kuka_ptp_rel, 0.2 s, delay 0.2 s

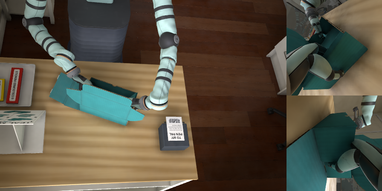R joints 23 20 -26 104 38 -47 -32, 537 -64 24, 67 1 -74, 29 92 28, 0, tips 10 34 103, 17 43 105, 7 44 106. L joints 65 28 -35 44 120 -99 -68, 598 137 28, 12 -8 -99, 35 94 -3, 26, tips 13 -21 104, 18 -56 104, 4 -62 104. Torso joints 209. Base. Camera 1066 -65 1221, -40 21 -89, 7 98 19

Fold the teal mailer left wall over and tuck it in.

L: PTP_REL {A1 0.66, A2 -0.70, A3 1.56, A4 -4.02, A5 2.45, A6 -1.67, A7 -2.44}
L: GRIP(1.8)
L: SET_thumb({thumb_x 0.8, thumb_y -3.2, thumb_z -1.5})
L: SET_index({index_x 0.1, index_y 2.9, index_z -0.5})
L: SET_middle({middle_x 0.0, middle_y 1.4, middle_z 0.0})
